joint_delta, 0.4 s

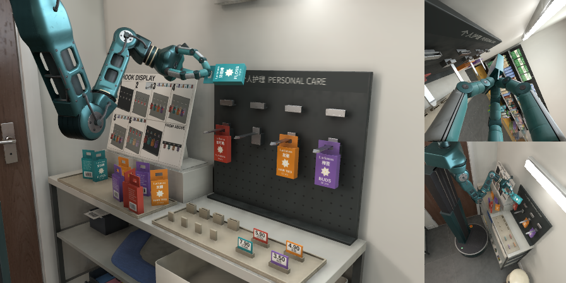R joints -51 13 133 -47 -95 100, 464 120 410, 73 -66 -18, -51 -70 50, 0, tips 0 -11 153, 7 4 152, -6 4 152. Torso joints 840. Base. Camera 265 -838 427, 22 95 -21, 97 -23 0

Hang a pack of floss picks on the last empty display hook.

R737574418695440770499t501511494i492493495m511495493
